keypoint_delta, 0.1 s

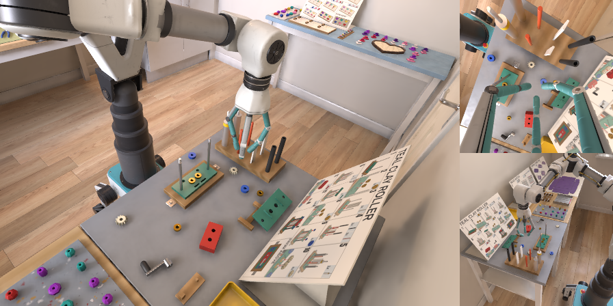R 84 493 528, -1 100 0, 75 0 -66, 26, tips 0 -20 200, 17 10 199, -17 10 199. Base. Camera 637, 7 69 72, 100 -10 0

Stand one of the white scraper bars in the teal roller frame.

R536494549498501502506500498t500501499i500500500m500500500 B500500500
